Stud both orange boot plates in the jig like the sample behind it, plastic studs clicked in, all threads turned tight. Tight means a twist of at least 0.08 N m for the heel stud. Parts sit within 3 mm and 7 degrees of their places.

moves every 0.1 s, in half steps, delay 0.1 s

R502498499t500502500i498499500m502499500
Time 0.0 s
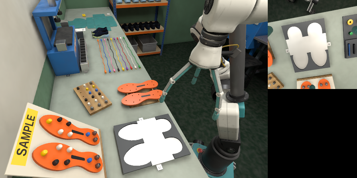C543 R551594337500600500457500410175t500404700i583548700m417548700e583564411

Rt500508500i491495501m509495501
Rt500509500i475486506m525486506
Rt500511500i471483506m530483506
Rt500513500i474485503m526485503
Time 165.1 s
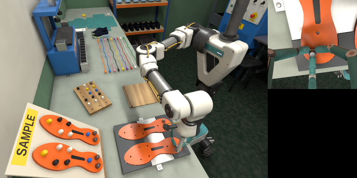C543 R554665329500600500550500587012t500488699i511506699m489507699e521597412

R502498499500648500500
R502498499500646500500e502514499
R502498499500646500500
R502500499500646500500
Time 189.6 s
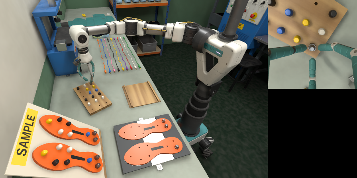C543 R433660444500600500442500581028t500479699i518510700m482510699e503594501

R504530499
R503524501
R502518499
hold
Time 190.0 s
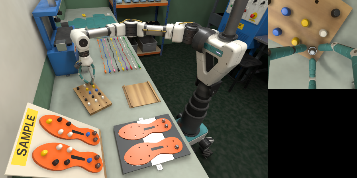C543 R434666444500600500442500581028t500479699i518510700m482510699e503597501

hold
hold
hold
Rt500504500i495498500m504498500
hold
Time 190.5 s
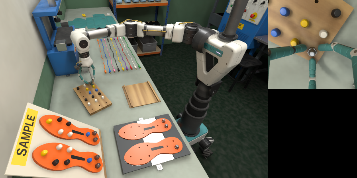C543 R433667444500600500442500581028t500480699i518510700m482510699e503597501

Rt500504500i496497500m504498500
Rt500504500i496497500m504498500
Rt500504500i496497500m504498500
Rt500504500i495497500m504497500
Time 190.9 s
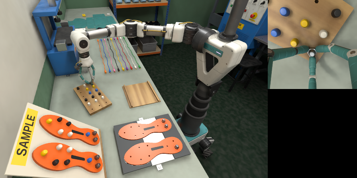C543 R433667444500600500442500581016t500485699i512507700m488508699e503597501

Rt500502499i495497498m504497498
R504498499t500506497i490494495m509494496
Rt500508497i489494495m510494496
Ri490495496m510495496
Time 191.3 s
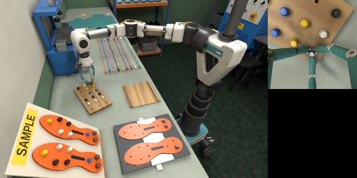C543 R434667444500600500442500581013t500486699i511506699m488506699e503597501

R504494499t500507498
R504488499
R504472499i490494496
R505454497500498500500
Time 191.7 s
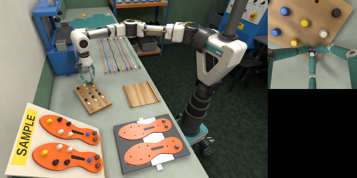C543 R434666444500600500442500581013t500486699i511506699m489507699e503597501

R519444485500488500500
R540444463500472500500
R567454438500456500500
R592468417500446500500
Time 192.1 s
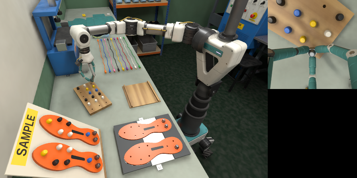C543 R437658441500600500434500575013t500486699i511506699m489507699e503594502

R609482403500442500500e497496492
R616490396500442500500e495498482
R618496395500442500500
R618498395499442498500
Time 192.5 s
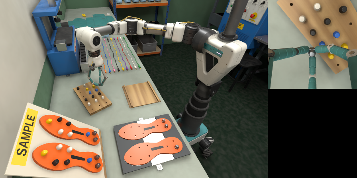C543 R455655424500600500413500549013t500486699i511506699m489507699e502593500

R619498397499440498500
R616498396499440498500
R616496396499440498500
R618498395500442500500
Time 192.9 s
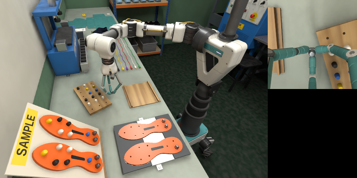C543 R475655407500600500401500515013t500486699i511506699m489507699e500593493

R618498395500442500500
R618498395500442500500
R616498396499442498500
R617498398499442498500e501496403
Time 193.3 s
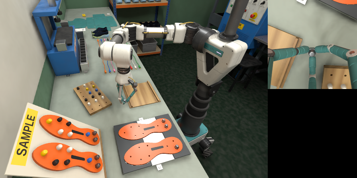C543 R495655389500600500402500480013t500486699i511506699m489507699e499594478

R617498398499440498500
R616496396500440500500
R616496396500440500500
R618498395500442500500
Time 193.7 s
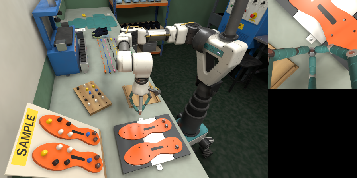C543 R515655371500600500415500447013t500486699i511506699m489507699e499593460

R619498397499442498500
R616498396499442498500
R612500401498442501500
R603502410498442501500
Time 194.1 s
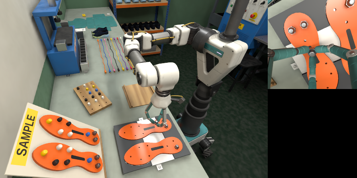C543 R535655353501600500439501421013t500486699i511506699m489507699e505592439

R589504424498444501500
R572508438499452498500
R551512454499464498500
R530518473
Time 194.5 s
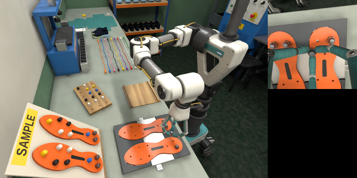C543 R549656340500600500467500406013t500486699i511506699m489507699e513592422

R514516488498490501500
hold
hold
R503500501
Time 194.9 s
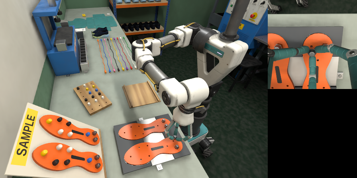C543 R552659337500600500473500404013t500486699i511506699m489507699e516593418

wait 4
R501500502
hold
hold
hold
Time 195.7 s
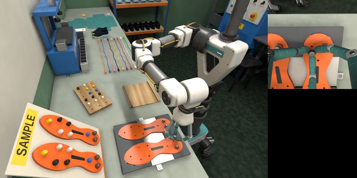C543 R552659338500600500473500404013t500486699i511506699m489507699e515594419

R502498499
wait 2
R503502501
R504506499
R503510501
R503512501
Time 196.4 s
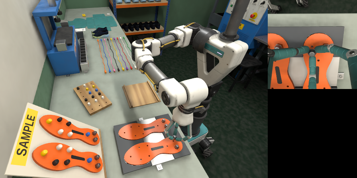C543 R552659338500600500473500404013t500486699i511506699m489507699e515594419

R503512501
R503512498
R503510498
R503510498
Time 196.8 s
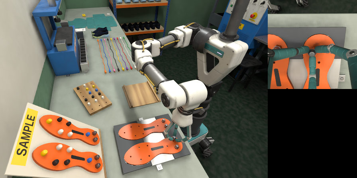C543 R552662338500600500473500404013t500486699i511506699m489507699e515595419

R502510499
R503512501
R502512499
R503510501
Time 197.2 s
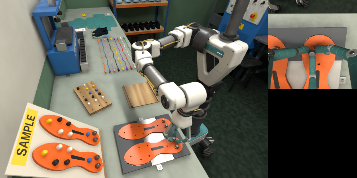C543 R552664338500600500473500404013t500486699i511506699m489507699e515596419

R502506499
hold
hold
R503502501500546500500t500510497i486491494m514491494
